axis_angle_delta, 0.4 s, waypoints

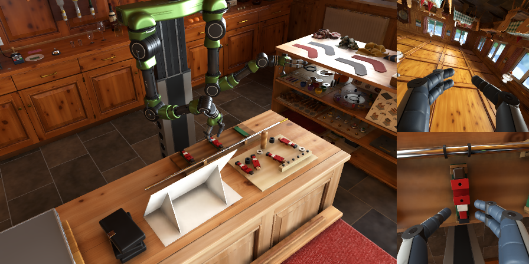R 362 -19 938, -1 -8 -100, 1 -100 8, 43, tips 0 -30 145, 12 29 146, -12 29 146. L 456 544 1242, 97 19 13, -16 96 -21, 31, tips 0 25 146, 12 -24 147, -12 -24 147. Base. Camera 1492 -835 1967, -69 44 -58, 57 82 -6

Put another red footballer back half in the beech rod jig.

right position: 0.0 0.0 -1.4; rotation: -0.75 0.66 0.07 1.4; gripper: 4.3; thumb: 0.0 -0.1 0.0; index: 0.0 0.0 0.0; middle: 0.0 0.0 0.0
left position: 0.0 0.0 0.0; rotation: 0.82 -0.54 -0.21 0.1; gripper: 3.1; thumb: 0.0 0.0 0.0; index: 0.0 0.0 0.0; middle: 0.0 0.0 0.0
base: 0.0 0.0 0.0
